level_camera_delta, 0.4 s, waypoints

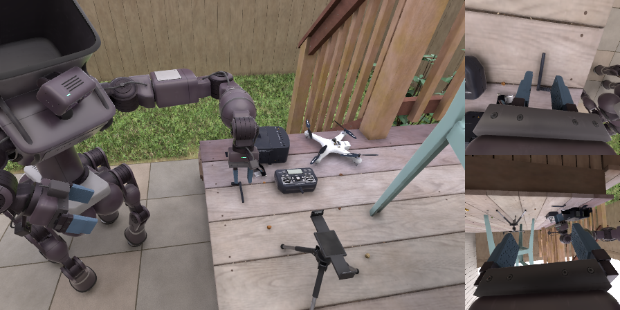R -324 510 418, 71 64 29, -44 8 90, 94. L 49 646 676, 2 96 -27, -100 0 -8, 35. Camera 1483, 1 63 78, 100 -2 0

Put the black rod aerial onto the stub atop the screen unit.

R500500500 L502565479499498501500
